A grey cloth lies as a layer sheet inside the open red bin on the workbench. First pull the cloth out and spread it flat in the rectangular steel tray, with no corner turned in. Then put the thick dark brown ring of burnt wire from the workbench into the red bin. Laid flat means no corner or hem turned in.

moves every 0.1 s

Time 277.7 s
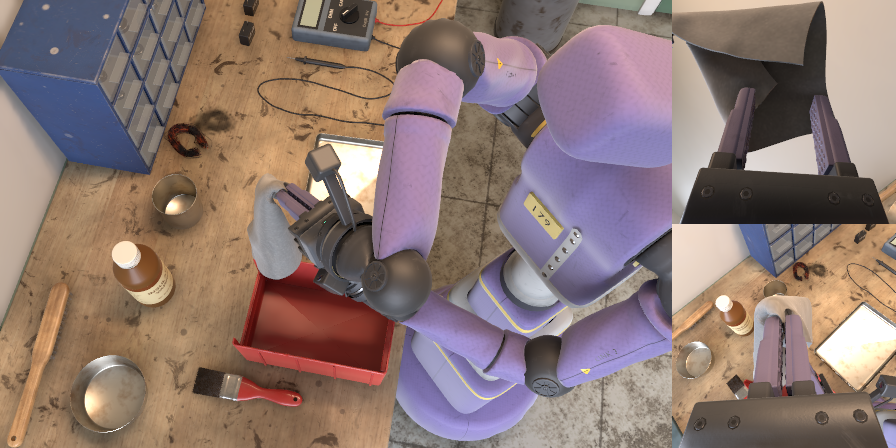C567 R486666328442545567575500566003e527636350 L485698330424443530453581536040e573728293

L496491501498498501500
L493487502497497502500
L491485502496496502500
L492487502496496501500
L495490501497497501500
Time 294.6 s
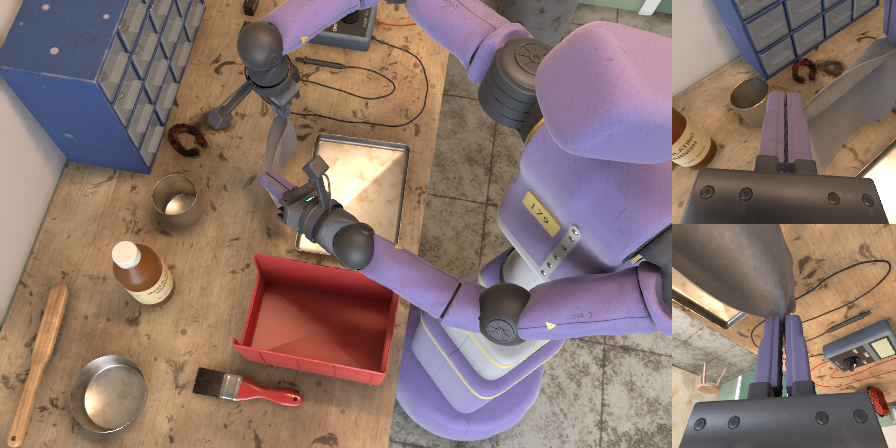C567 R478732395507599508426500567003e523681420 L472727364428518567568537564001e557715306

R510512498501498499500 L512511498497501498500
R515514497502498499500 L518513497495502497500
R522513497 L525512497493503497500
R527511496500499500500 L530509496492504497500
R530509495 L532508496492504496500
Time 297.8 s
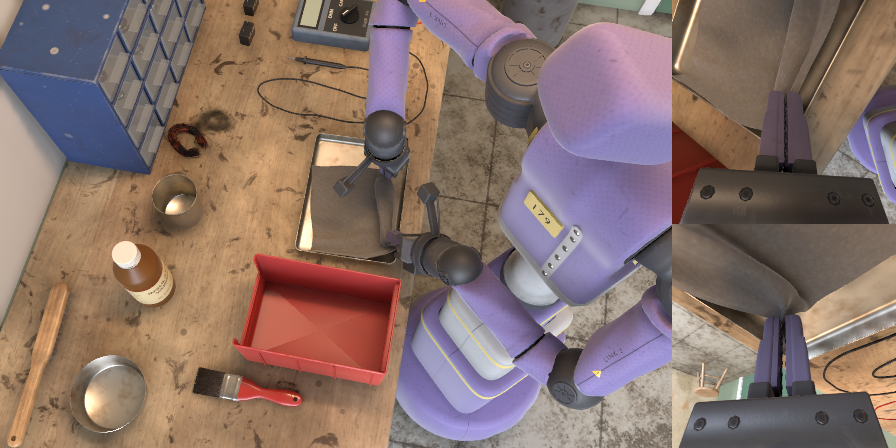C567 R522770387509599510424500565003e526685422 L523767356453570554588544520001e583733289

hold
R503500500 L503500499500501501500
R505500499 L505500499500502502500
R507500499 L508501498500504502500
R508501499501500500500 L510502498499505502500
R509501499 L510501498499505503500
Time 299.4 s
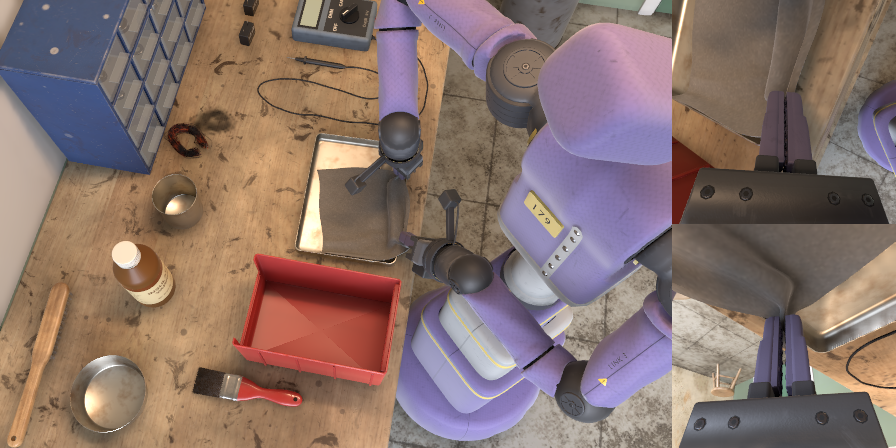C567 R529771387510599510431500573003e527685422 L528768356456567560586550507001e585732284

R507500503500510501500 L504500502500501500508
R506499501500506500510 L504500500500501500513
R505499500
R503499499500501500507 L503499499500500500514
R503500499 L503500498
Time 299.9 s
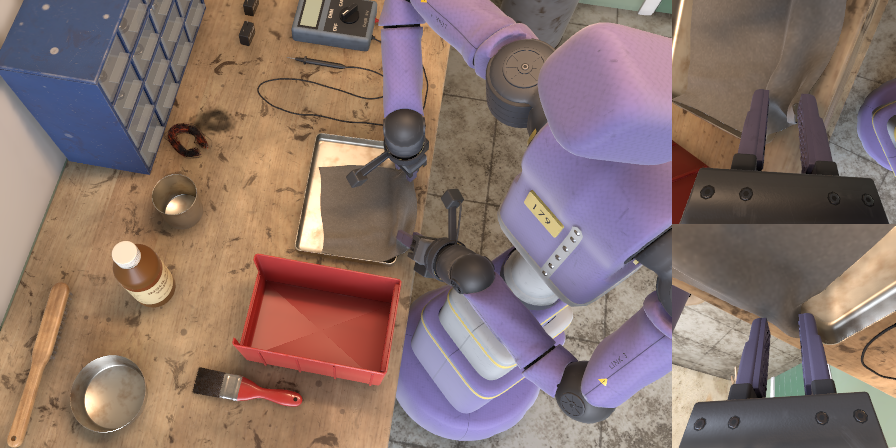C567 R531771388511599509438499578021e528685423 L529768356457567560586550506021e585732284

R503499500500500500504e497499499 L503499498500500500504
R503496500501500499500e497498500 L505495498
R502493500502501497500 L506491496
R501489500504502495500 L507485493
R499485500506502493500 L508479492
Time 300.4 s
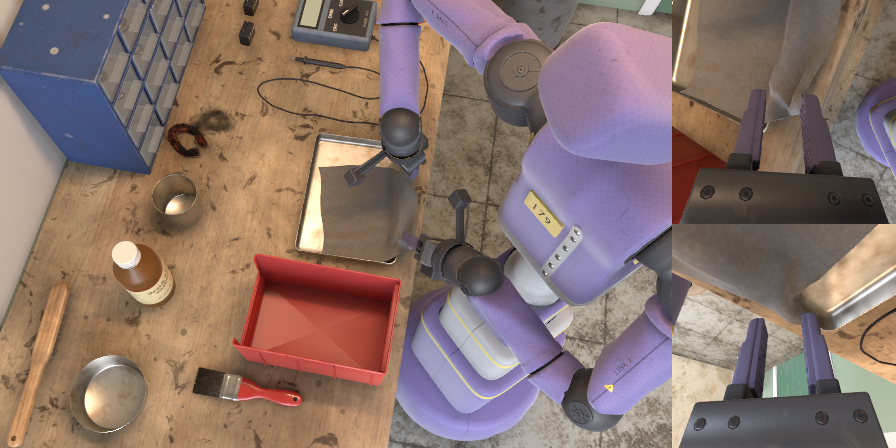C567 R531767388517598514439499579025e528684423 L532763353457567560586550506025e587731281

R498483500506503493500 L507476491501499500500
R496484500504504494500 L503475489501497499500
R492487499501505498500 L495474486502493499500
R487490498499506503500 L487473483504489499500
R483493497497507507500 L481472481505486498500
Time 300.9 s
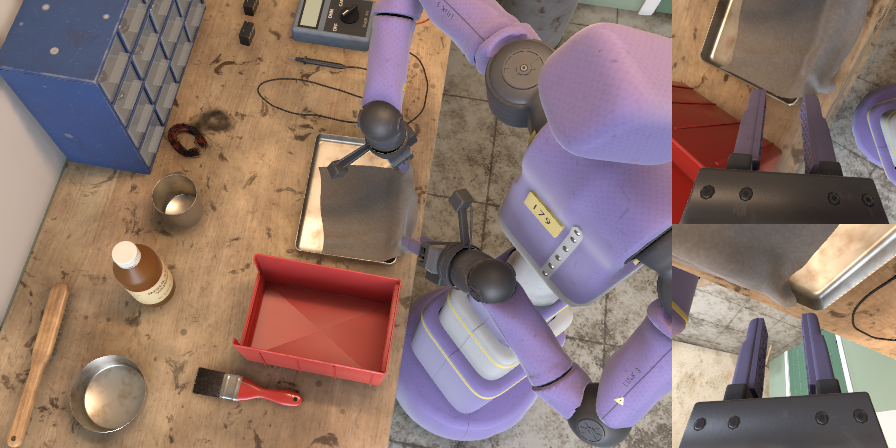C567 R525760388521597514447499585025e529682424 L529749346451566557586547520025e587729276

R481495496496507510500 L477471479506484498500
R479495496495507511500 L475471479506483498500
R479495496494508510503 L476471478506483498503
R481496497495508510500 L478472477506483498500
R482496497495507511506 L481474476506483498506
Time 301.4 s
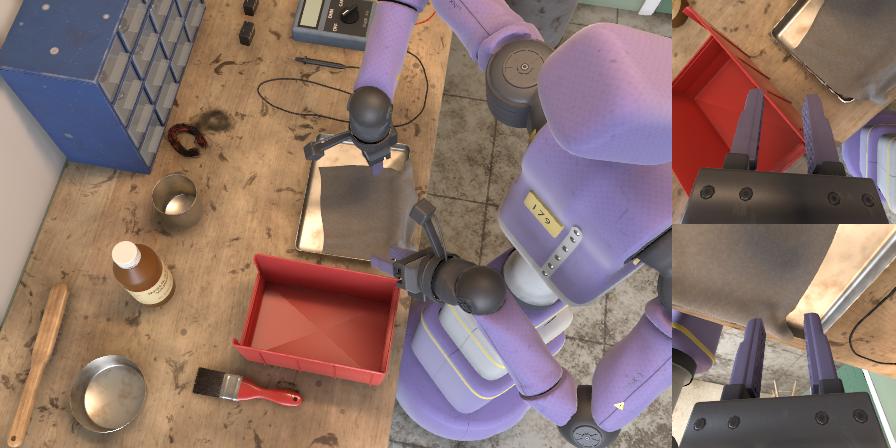C567 R514758386504600503460499592031e533681427 L515733333437562546576539551031e583726275

R484496496496506511500 L488477472507484499500
R487498496497506511506 L494480468507484500506
R489499496497506511500 L499482465507483500500
R489499496497505511506 L502484463507483500506
R489499496497505511500 L503485463507484500500
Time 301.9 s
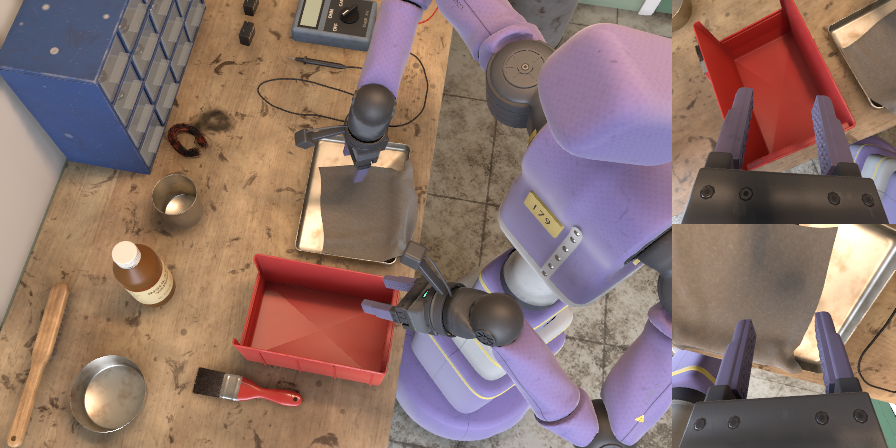C567 R506757384483599497471498596043e535680427 L513723315425558533556529577043e586724270

R490499497498505510506 L503485463507484500506
R490499497498505510500 L503485463508483500500
R490499496498505511506 L503485462508483500506
R490499496497505511500 L504484463507484500500
R490499497497505511513 L504484463507484500513
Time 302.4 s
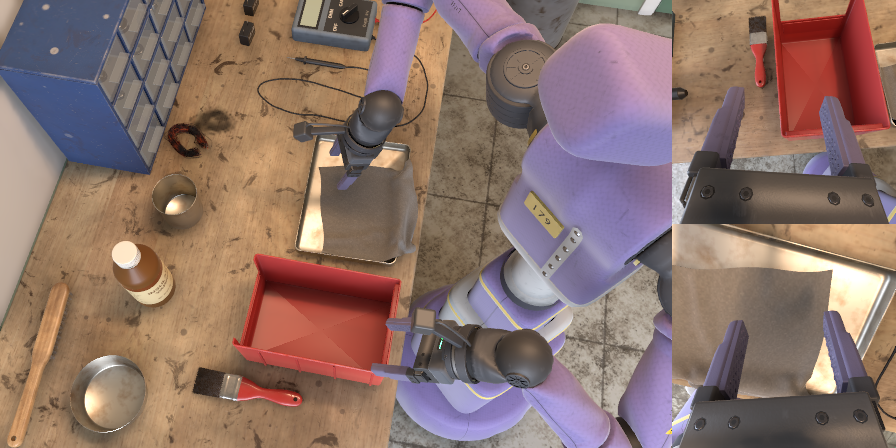C567 R499757382464593495481498598062e534681427 L514714294418554517530516594062e593722265

R489499497498505511500 L504485462507483500500
R490498497498505511500 L504486463507484500500
R493498498498504509500 L503488470506487500500
R495498499499503506500e498504498 L503491478504490500500
R495498501500503505500e505512502 L503493482503492500500e499499499
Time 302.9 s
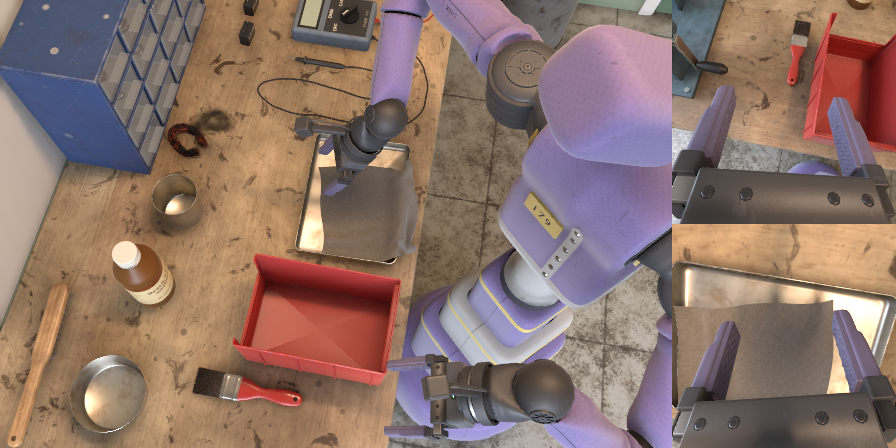C567 R494757381449586496489498599068e532683426 L515708278416553502506504600068e596719261

R496499499499502505500e509517503 L503493483503492500500e502495495
R498499498499501503500e505512501 L503493485503493501500
R500499499e501505500 L503495488502495501500
L502497493
L502499498500499500500
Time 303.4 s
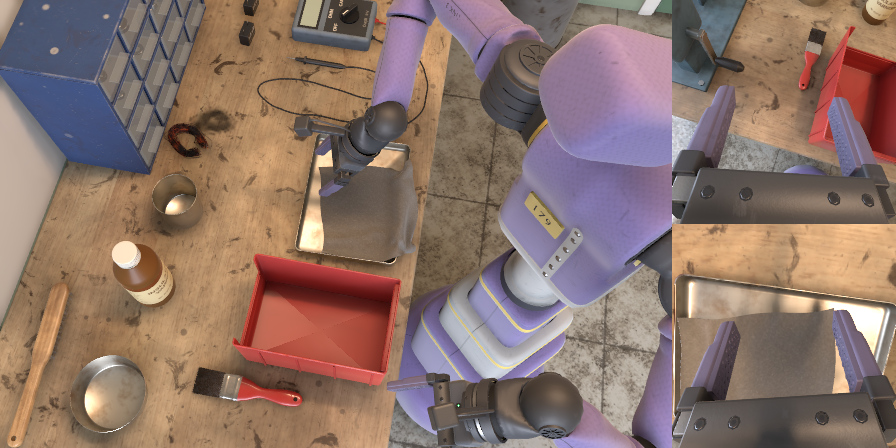C567 R492757380446584496491499600068e535688427 L516706272415553497497500600068e597717259

hold
hold
hold
R503503496500500498500
R505509492500499495500
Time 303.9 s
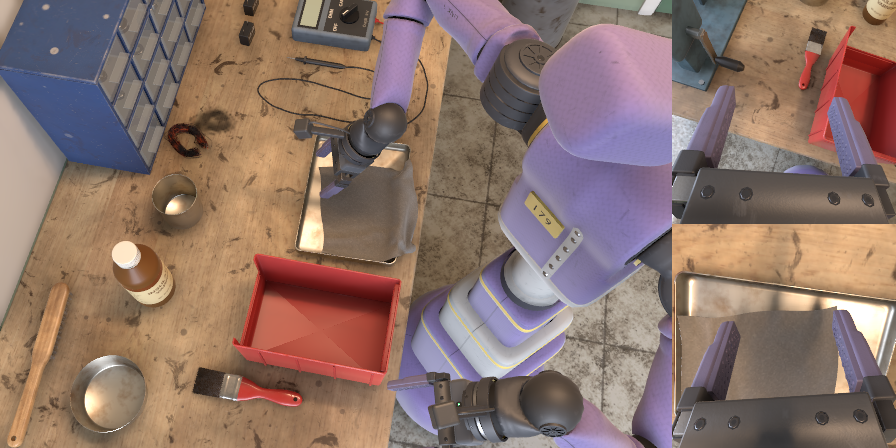C567 R493758379448585496491499600068e534688426 L516706272415553497496501600068e597717259

R507517488501498491500
R510524485501497488500
R510525484501497488500
R509524487500498490500e474502475
R507521492500498493500e485508483 L502499500
